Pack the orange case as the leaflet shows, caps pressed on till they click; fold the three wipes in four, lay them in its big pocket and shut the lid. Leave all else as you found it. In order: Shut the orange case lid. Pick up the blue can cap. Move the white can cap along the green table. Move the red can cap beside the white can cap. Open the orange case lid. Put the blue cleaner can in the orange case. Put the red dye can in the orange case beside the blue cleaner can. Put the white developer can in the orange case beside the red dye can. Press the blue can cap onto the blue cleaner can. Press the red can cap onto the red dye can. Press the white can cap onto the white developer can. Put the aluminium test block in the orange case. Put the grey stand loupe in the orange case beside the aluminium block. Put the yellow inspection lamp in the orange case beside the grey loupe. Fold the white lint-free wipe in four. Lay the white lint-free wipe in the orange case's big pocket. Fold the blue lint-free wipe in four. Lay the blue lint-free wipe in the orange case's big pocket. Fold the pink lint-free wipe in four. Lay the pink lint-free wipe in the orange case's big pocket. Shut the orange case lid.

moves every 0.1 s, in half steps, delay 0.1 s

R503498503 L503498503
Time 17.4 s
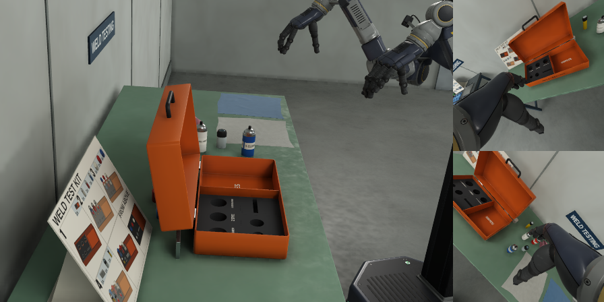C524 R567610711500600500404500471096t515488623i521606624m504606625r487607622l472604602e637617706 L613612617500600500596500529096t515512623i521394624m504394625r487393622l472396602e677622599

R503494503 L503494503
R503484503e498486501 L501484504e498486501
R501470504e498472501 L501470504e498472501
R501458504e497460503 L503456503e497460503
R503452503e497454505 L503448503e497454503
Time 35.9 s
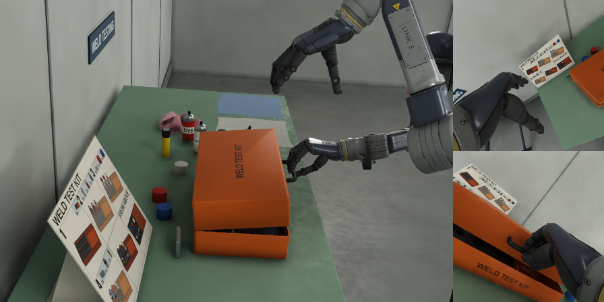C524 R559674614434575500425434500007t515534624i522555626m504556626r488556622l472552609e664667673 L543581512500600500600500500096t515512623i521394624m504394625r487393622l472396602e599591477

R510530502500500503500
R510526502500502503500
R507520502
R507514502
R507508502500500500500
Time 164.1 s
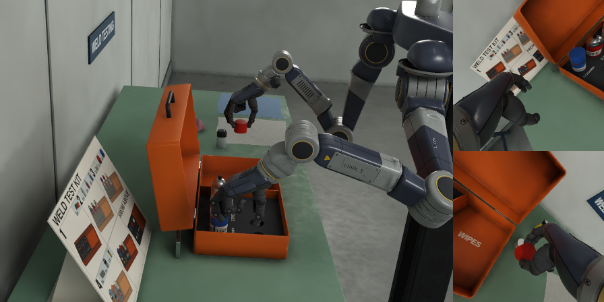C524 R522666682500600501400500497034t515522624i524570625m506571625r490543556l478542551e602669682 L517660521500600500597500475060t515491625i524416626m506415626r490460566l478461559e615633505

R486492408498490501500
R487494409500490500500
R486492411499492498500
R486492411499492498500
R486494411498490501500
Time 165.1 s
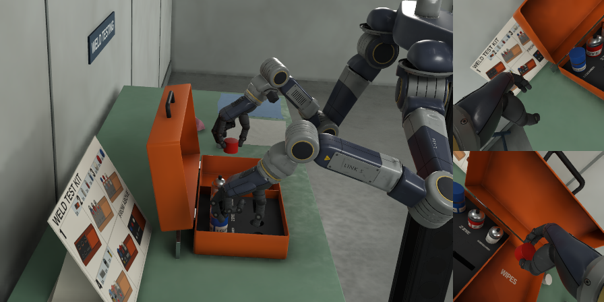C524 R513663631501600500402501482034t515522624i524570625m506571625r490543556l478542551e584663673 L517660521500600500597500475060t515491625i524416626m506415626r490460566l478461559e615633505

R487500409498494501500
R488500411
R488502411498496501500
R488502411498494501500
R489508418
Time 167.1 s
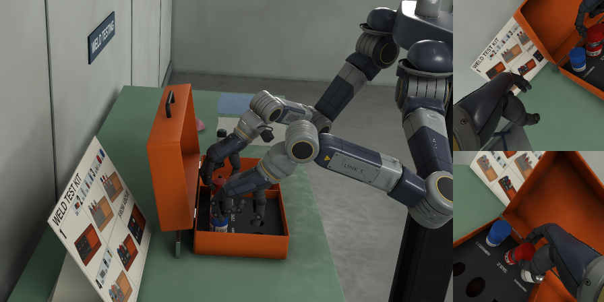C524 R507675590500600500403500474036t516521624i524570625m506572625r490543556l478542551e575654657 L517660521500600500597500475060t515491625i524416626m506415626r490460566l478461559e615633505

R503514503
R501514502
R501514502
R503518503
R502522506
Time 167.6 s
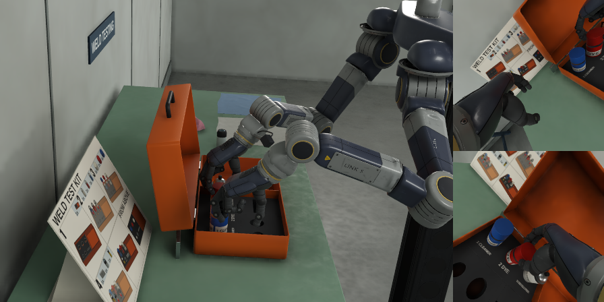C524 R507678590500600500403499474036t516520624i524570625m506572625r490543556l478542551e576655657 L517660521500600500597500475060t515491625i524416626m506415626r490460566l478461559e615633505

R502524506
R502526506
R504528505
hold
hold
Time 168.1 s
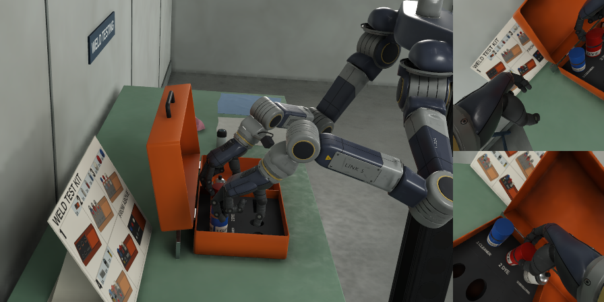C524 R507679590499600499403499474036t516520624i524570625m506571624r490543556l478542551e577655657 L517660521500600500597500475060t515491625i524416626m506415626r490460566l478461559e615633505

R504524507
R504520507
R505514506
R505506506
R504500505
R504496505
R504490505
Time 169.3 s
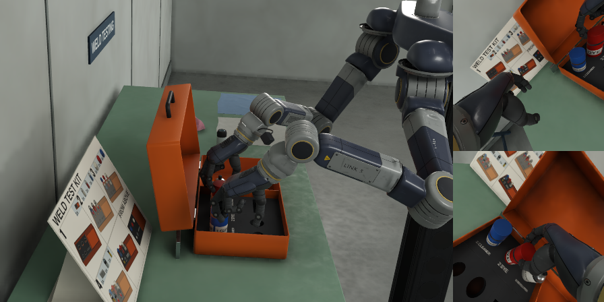C524 R507676590500600500403500474036t516520624i524570625m506571625r490543556l478542551e576655657 L517660521500600500597500475060t515491625i524416626m506415626r490460566l478461559e615633505

hold
hold
R501500502
R501504502
R504508502
R503510503
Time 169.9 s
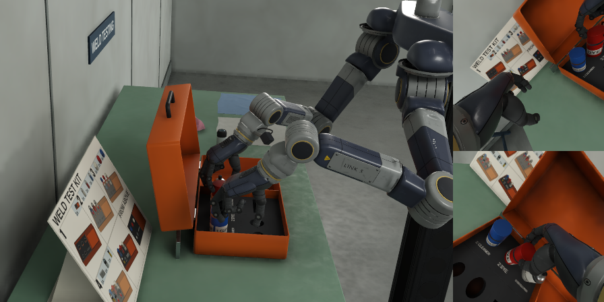C524 R507677590500600500403500474036t516520624i524570625m506571625r490543556l478542551e576655657 L517660521500600500597500475060t515491625i524416626m506415626r490460566l478461559e615633505

R503508503
R503506503
R503508503
hold
R503508503
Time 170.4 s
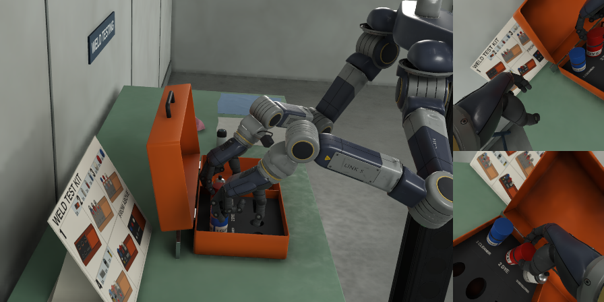C524 R507678590500600500403500474036t516520624i524570625m506571625r490543556l478542551e577655657 L517660521500600500597500475060t515491625i524416626m506415626r490460566l478461559e615633505

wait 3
Rt501519496i499491498m500491497
Rt499500500i500499500m500499500
Rt500499500i500502500m500501500
Rt500498500i500503500m500503500
Rt500497500i500504500m500504500
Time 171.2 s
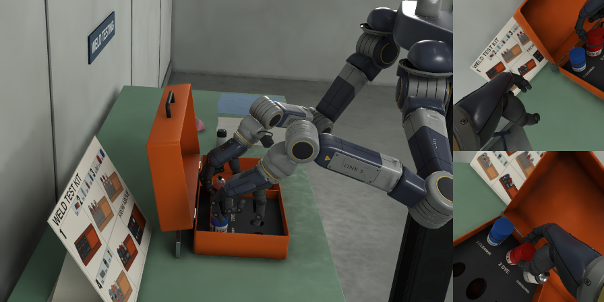C524 R507678590500600500403500474039t516518625i524571625m506572625r490543556l478542551e576655657 L517660521500600500597500475060t515491625i524416626m506415626r490460566l478461559e615633505

Rt500493500i500508500m500508500r500499502l500499501
Rt499490499i499511500m500511500r500497503l500500503
Rt499493500m500508500r500498506l500499504
Rt499497500r500499504l501497504
Rr500500503l501498505
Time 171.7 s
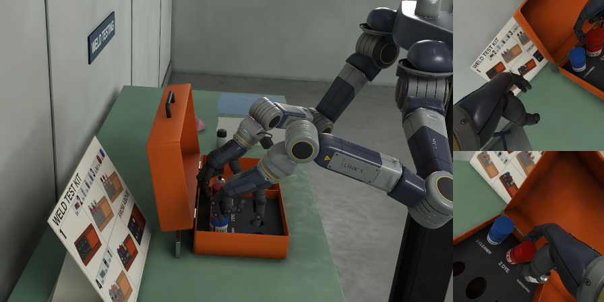C524 R507679590500600500403500474060t516509624i524583625m506584625r490540559l478541553e577655657 L517660521500600500597500475060t515491625i524416626m506415626r490460566l478461559e615633505

Rr500500502
Rr500500502
Rt500501500r500500502l500500502
Rr500500502
Rr500500502
R501486502t500498500i500502500m500502500r500500502e488492502
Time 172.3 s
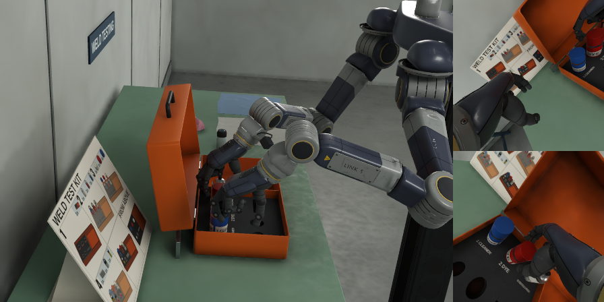C524 R507679590500600500403500474060t515509624i524584625m506584625r490540564l478539559e577655657 L517660521500600500597500475060t515491625i524416626m506415626r490460566l478461559e615633505

R501464502
R503442510
R506428526500502500500
R507434552500504500500
R507464580500504500500
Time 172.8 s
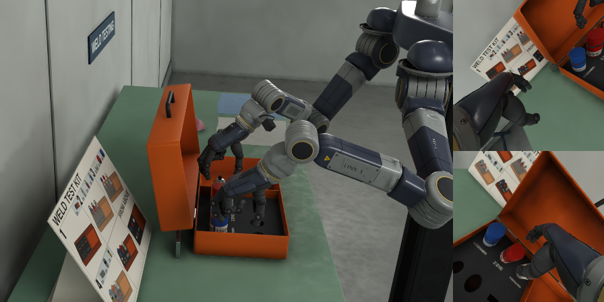C524 R508665596500600500403500476064t515507624i524586625m506586625r490540566l479539560e573653658 L517660521500600501597500475060t515491625i524416626m506415626r490460566l478461559e615633505

R508490597500506500500
R508498600502506499500
R508498600502506499500
R508498600500506500500
R508500600500506500500
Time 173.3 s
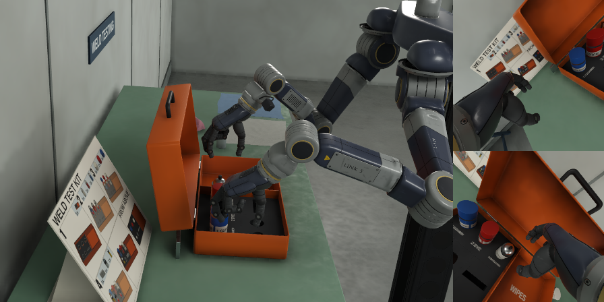C524 R509663620500600500402500481064t515507624i524586625m506586625r490540566l479539560e578659668 L517660521500600500597500475060t515491625i524416626m506415626r490460566l478461559e615633505

R508500600502506499500
R508500600502506499500
R505502600500506500500
R501506598500508500500
R498510598500510500500
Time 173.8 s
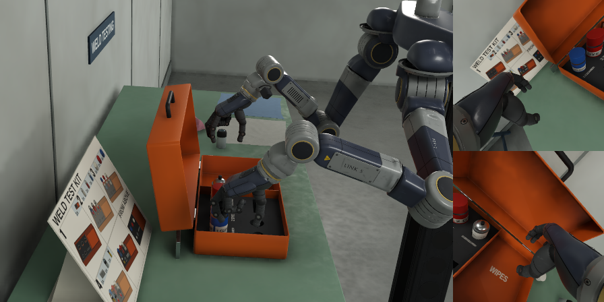C524 R510664647500600500401500486064t515507624i524586625m506586625r490540566l479539560e587664677 L517660521500600501597500475060t515491625i524416626m506415626r490460566l478461559e615633505

R495512600500508500500
R494512599500508500500
R494514599502510499500
R494514599501510502500
R488518596501508502500
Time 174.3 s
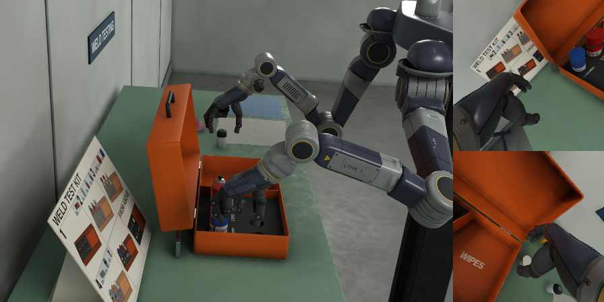C524 R508668674500600500400500495064t515507624i524586625m506586625r490540566l479539560e592666682 L517660521500600501597500475060t515491625i524416626m506415626r490460566l478461559e615633505

R482528588500508500500
R472546570500506500500
R466568541
R471580519
R485578507
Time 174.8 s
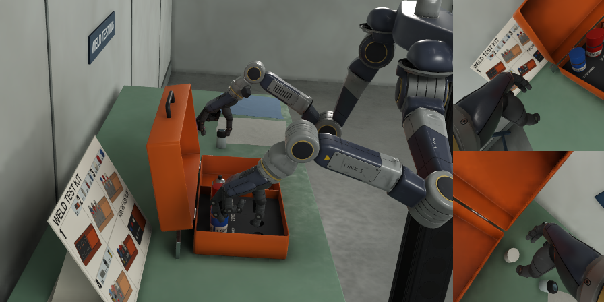C524 R501681691500600500400500500064t515507624i524586625m506586625r490540566l479539560e594666685 L517660521500600500597500475060t515491625i524416626m506415626r490460566l478461559e615633505

R497566503
R502548499
R503528500
R503512500
hold
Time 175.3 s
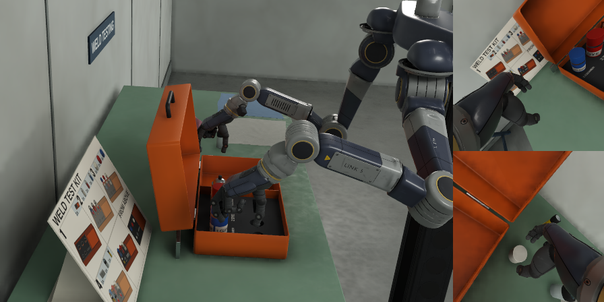C524 R500694692500600500400500500064t515507624i524586625m506586625r490540566l479539560e598668683 L517660521500600500597500475060t515491625i524416626m506415626r490460566l478461559e615633505

hold
hold
R501506502t500503500i500498500m500499500
R501514502t500510500i500495500m500496500r500500498l500500499
R501524502t500503500i500498500m500499500r499500500l501500500
R500528500t500510499i500494500m500494500r500500498l500500498
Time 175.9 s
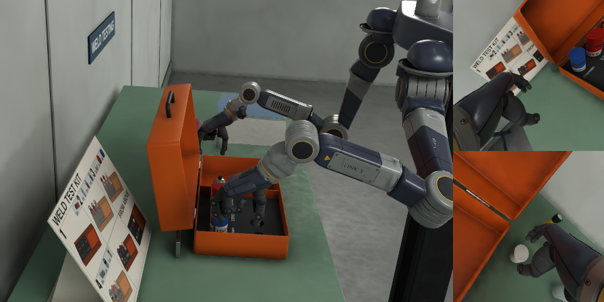C524 R500696692500600500400500500057t515512624i524583625m506584625r490540565l478539559e599668683 L517660521500600500597500475060t515491625i524416626m506415626r490460566l478461559e615633505

R502528499t500497500i500501500m500500501r500500501l500500501
R503524500i500501500
R501518502m500502500
R501510502
R501506502
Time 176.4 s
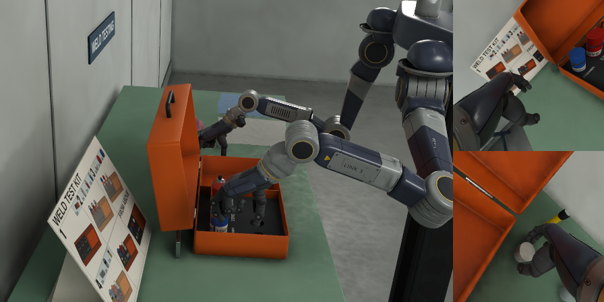C524 R500703692500600500400500500058t515511624i524583625m506583625r490540566l478539560e600669683 L517660521500600500597500475060t515491625i524416626m506415626r490460566l478461559e615633505

hold
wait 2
Rt500505500i500495500m500495500
hold
Rt500505500i500495500m500495500
Rt500504500i500495500m500495500
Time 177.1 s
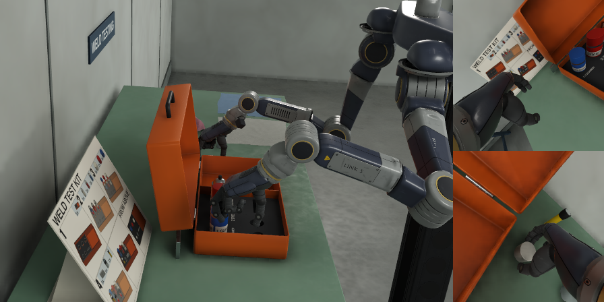C524 R500704692500600500400500500051t515514625i524580625m506580625r490540566l478539560e601669683 L517660521500600500597500475060t515491625i524416626m506415626r490460566l478461559e615633505

Rt500504500i500495500m500495500
Rt500504500i500495500m500495500
Rt500504500i500495500m500495500
Rt500499500i500498500m500495500
Rt500501500m501500500
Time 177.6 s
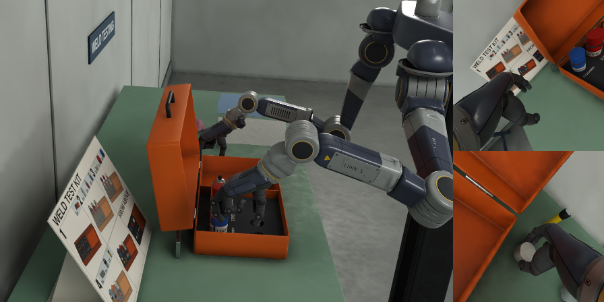C524 R500704692500600500400500500041t515518625i524574625m506573625r490540566l478539560e601669683 L517660521500600500597500475060t515491625i524416626m506415626r490460566l478461559e615633505

Rt501515497i499494499m500495498r500500499l501500498
Rt502530492i499487497m500489496r500500497l501500497
Rt503538487i498482495m499484494
Rt503535488i498481495m499483494r500500497l501500497
Rt503535488i498479494m499481493r500500497
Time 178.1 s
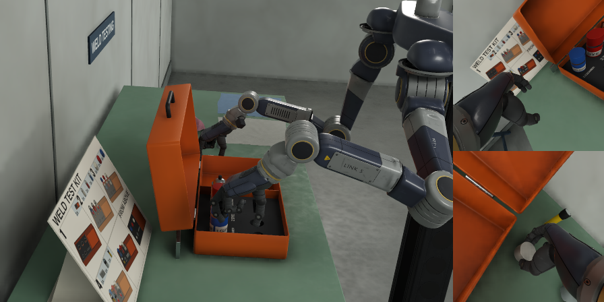C524 R500704692500600500400500500036t515522624i524573625m506572625r490540564l479539557e601669683 L517660521500600500597500475060t515491625i524416626m506415626r490460566l478461559e615633505

Rt504534488l501500498
Rr500500497l500500498
Ri497481495m500483494l500500498
R504486502
R506466501r500501497l500501498
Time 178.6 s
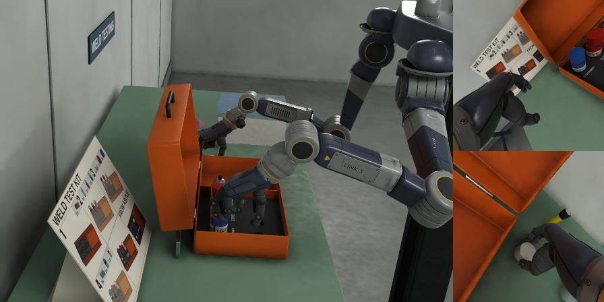C524 R500704692500600500400500500034t515522624i524571625m506570625r490540560l479539554e601669683 L517660521500600500597500475060t515491625i524416626m506415626r490460566l478461559e615633505

R506442501
R507420502
R507408502e473488517
R507406502r499501499l500501499
R511410494
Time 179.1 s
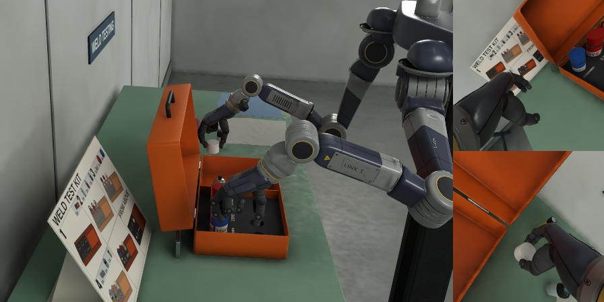C524 R501687692500600500400500500034t515522624i523571625m507570625r490541557l479540552e597667684 L517660521500600500597500475060t515491625i524416626m506415626r490460566l478461559e615633505

R512414477500498500500
R514432454500494500500r500502499l500501499
R518460431499492498500
R519480417499490498500
R520488411500490500500
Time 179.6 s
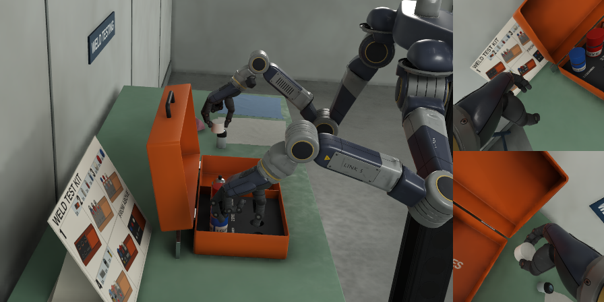C524 R504667682499600500400499496034t515522624i523571625m507570625r490543556l478542551e590665685 L517660521500600500597500475060t515491625i524416626m506415626r490460566l478461559e615633505

R518490409500490500500
R520490411499488498500
R518490409499488498500
R515490409500490500500
R511492410500492500500
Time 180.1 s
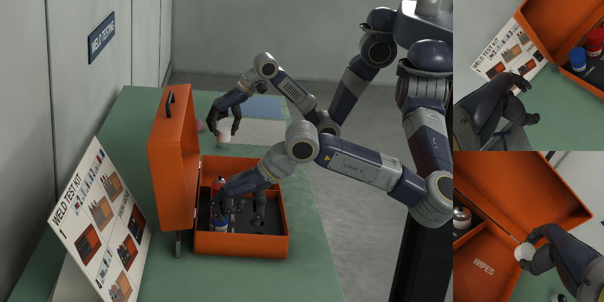C524 R509665657500600500401500486034t515522624i523571625m507570625r490543556l478542551e589665680 L517660521500600500597500475060t515491625i524416626m506415626r490460566l478461559e615633505

R503496409500492500500
R497500409498492501500
R494502409498494501500
R493500410500494500500
R493500410499494498500
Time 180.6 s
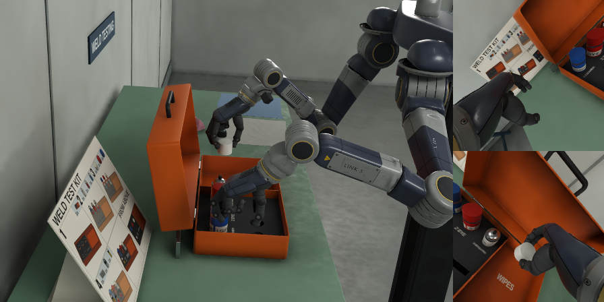C524 R509664631500600500402500479034t515522624i523571625m507570625r490543556l478542551e583662673 L517660521500600500597500475060t515491625i524416626m506415626r490460566l478461559e615633505

R493506417498494501500
R496518433498494501500
R498528457
R499530483
R502524499
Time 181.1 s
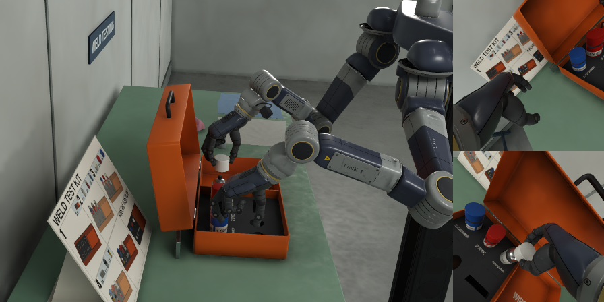C524 R507668611500600500403501474034t515522624i523571625m507570625r490543556l478542551e578658666 L517660521500600501597500475060t515491625i524416626m506415626r490460566l478461559e615633505

Rt505535488
hold
hold
hold
R503502503
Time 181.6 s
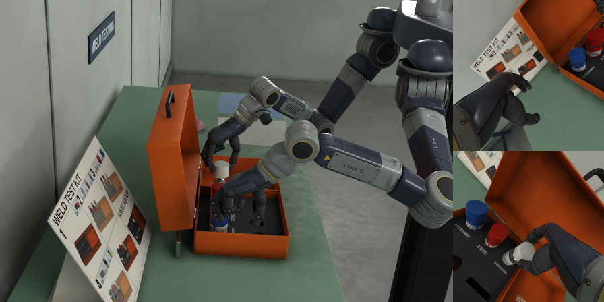C524 R507671610500600500403500474035t517521624i523572626m507570625r490543556l478542551e579659666 L517660521500600500597500475060t515491625i524416626m506415626r490460566l478461559e615633505

R503506503
R501510504
R501512504
R503514503
R503514503t503537487i499481494
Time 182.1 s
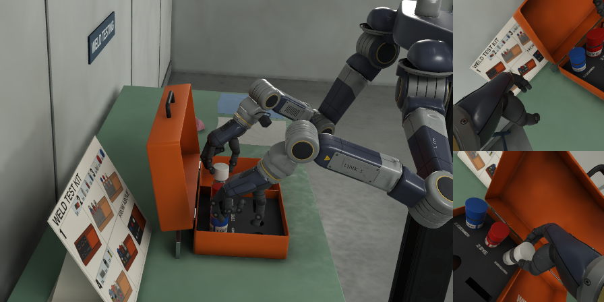C524 R507673611500600500403500474036t517520625i523572626m507571625r490543556l478542551e580660667 L517660521500600500597500475060t515491625i524416626m506415626r490460566l478461559e615633505

R503514503
R503512503
R501512502
R501514502
R501514502
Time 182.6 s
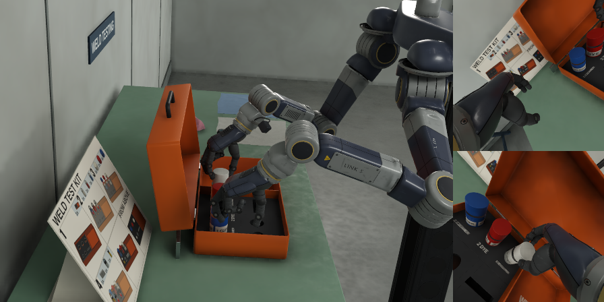C524 R507677611500600500403500474036t517520624i525572625m507571625r490543556l478542551e582661667 L517660521500600500597500475060t515491625i524416626m506415626r490460566l478461559e615633505

R503514503
R503520503
R503524503
R503524503
hold
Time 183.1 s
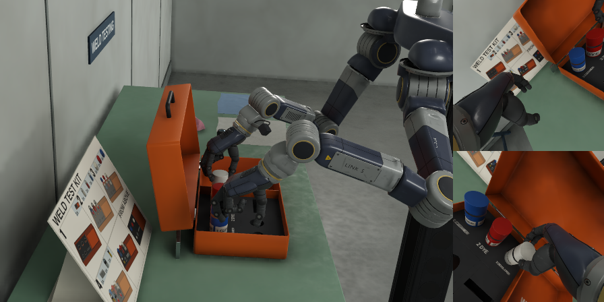C524 R507679611499600499403499474036t517520624i525571625m507570625r490543556l478542551e583661668 L517660521500600500597500475060t515491625i524416626m506415626r490460566l478461559e615633505

R504526505
hold
R505524503
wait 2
R505520503
R505516503
R505510503
R505504503
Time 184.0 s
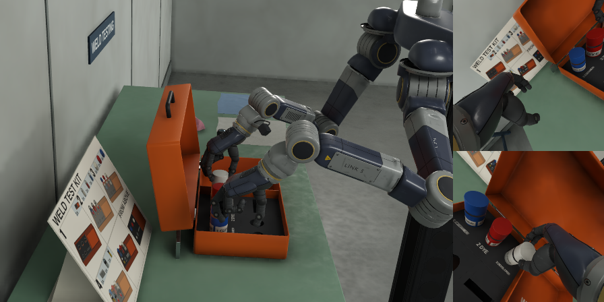C524 R507679611499600499403499474036t516520624i525571625m507570625r490543556l478542551e583661668 L517660521500600500597500475060t515491625i524416626m506415626r490460566l478461559e615633505

R504498502
R504492502
R505488503
R503484503e490494503
R501486502
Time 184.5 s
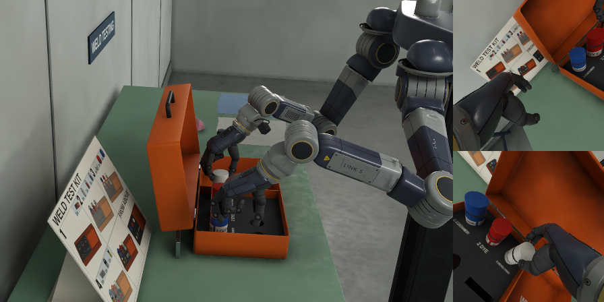C524 R507677611500600500403500474036t517520624i525571625m507570625r490543556l478542551e582661667 L517660521500600500597500475060t515491625i524416626m506415626r490460566l478461559e615633505

R501490502
hold
hold
hold
R503500503
R503504503
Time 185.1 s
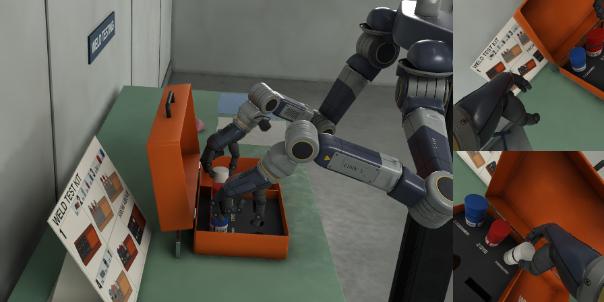C524 R507676611500600500403500474036t517520624i525571625m507570625r490543556l478542551e581660668 L517660521500600500597500475060t515491625i524416626m506415626r490460566l478461559e615633505

R503508503
R501510502
R501508502
R501506502
R503504503
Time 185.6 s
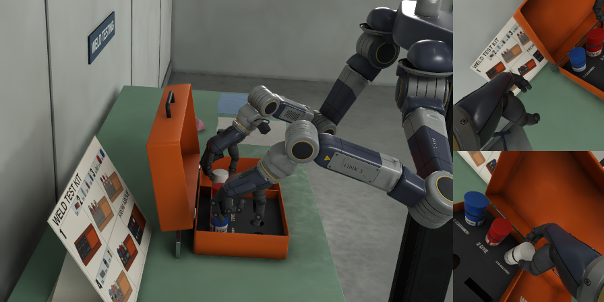C524 R507678611500600500403500474036t516520624i525571625m507570625r490543556l478542551e582661668 L517660521500600500597500475060t515491625i524416626m506415626r490460566l478461559e615633505

R503504503
hold
R503504503
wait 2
Rt501520495i498491498m499491497
Rt500501500i500499500m500499500
Rt500498500i500501500m500501500
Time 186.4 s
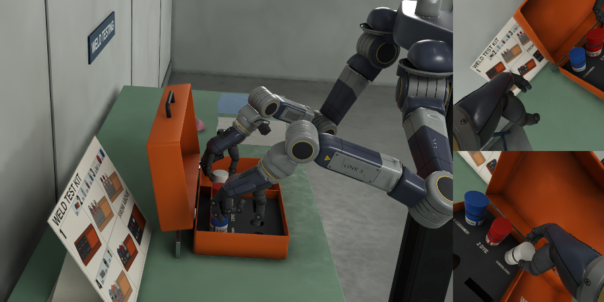C524 R507678611500600500403500474037t516519624i525572625m506571625r490543556l478542551e582661668 L517660521500600501597500475060t515491625i524416626m506415626r490460566l478461559e615633505

Rt500498500i500503500m500503500
Rt500497500i500504500m500504500
Rt500493500i500508500m500508500r500499502l500499501
Rt499490500i499511500m500511500r500496504l501497503
Rt499493500i499508500r500499505l500499504
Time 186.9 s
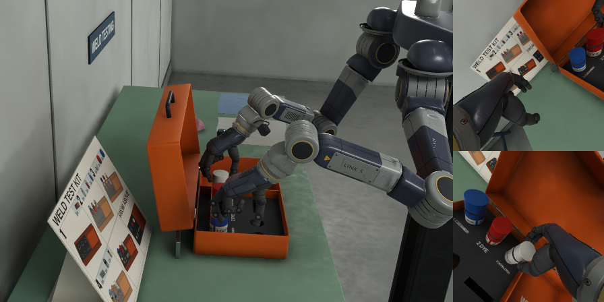C524 R507679611500600500403500474050t517513625i525578625m507577625r490543557l478541551e582661668 L517660521500600500597500475060t515491625i524416626m506415626r490460566l478461559e615633505

Rt499497500r500499503l500499503
Rt499500500r500501505l501499506
Rt499501500
hold
Rr500500502
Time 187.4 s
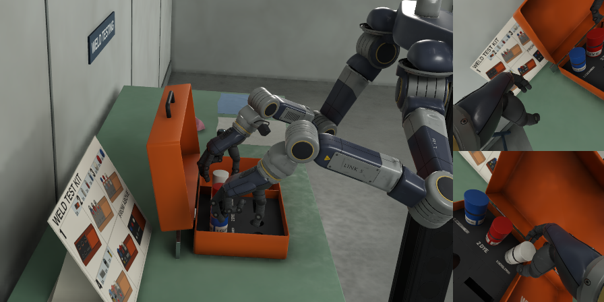C524 R507679611500600500403500474061t515509625i524584625m507584625r490541564l479539559e582661668 L517660521500600500597500475060t515491625i524416626m506415626r490460566l478461559e615633505

hold
Rr500499501
R501488502t500502500i499498500m500499500r500499501 L500500503t500492500i500508500m500509500
R501466502t500508500i499495500m500496500r500499500l500501499 L494502505503498500500t500489500i500511500m500512500
R504442507t500502500i500498500m500499500r500500501l500501500 L488504507507496499500t500489500i500511500
R504426517t500509499i500495500m500495499r500500499l500500499 L482506510509494498500t501492499i500504499m500504499r500499499
R506434542500504500500t500498500i500501500m500501500r500500501l500500501 L481508511512492498500t500499500i500502500m500502500r500499500
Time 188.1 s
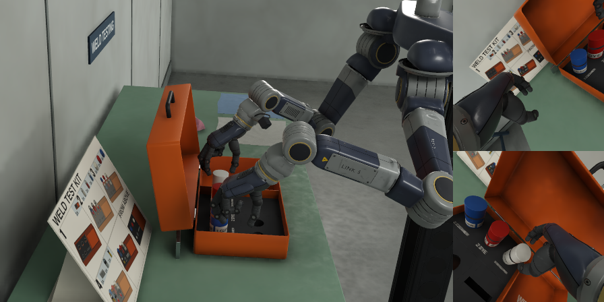C524 R507672611500600500403500474053t515514625i523581625m507582625r490540566l479539559e580660667 L515661522500600503597500476041t515481625i524425626m506426626r490460566l478461559e614633505

R509460570500506500500 L478510511512492498500t500495499i500504499m500504499
R512486589500506500500m500502501l500500501 L478508511510492500500t501487497i499509499m500509498r500500498l501499498
R511498595500506500500 L479508512510492500500t500501500i500501500m500499500r500501500l501500501e481500503
R511500595500506500500 L481508511510492500500t500504501i500497501m500497501
R511502595502506499500 L481508508510494500500
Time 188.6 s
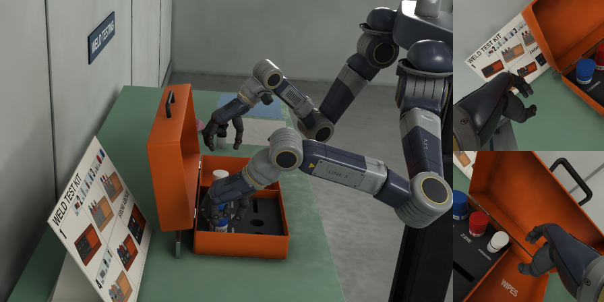C524 R509663630499600500402499479055t515512625i523582625m507582625r490540566l479539560e582661673 L509663525502599514599501483023t516471623i523433625m506433624r490460565l479461558e608634506

R511502595502508499500 L479508509512494498500i500498500r500500501
R510502593500508500500 L478510511512492498500
R508502595500506500500 L479510512510492500500
R507504596500506500500 L481510511510492500500
R504504596500506500500 L479510512510492500500
